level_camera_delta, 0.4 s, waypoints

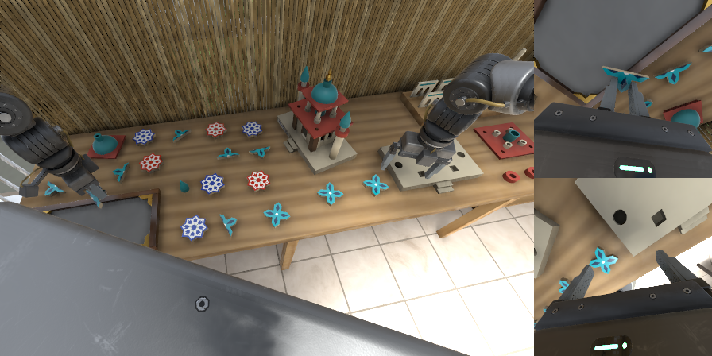R 392 558 386, 0 100 0, 97 0 -25, 110. L -460 575 324, 1 100 0, -73 0 68, 21. Base. Head 17 57. Camera 646, 0 84 54, 100 0 0

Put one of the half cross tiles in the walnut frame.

R500500500 L383502414500554500491 B500500500 E500500
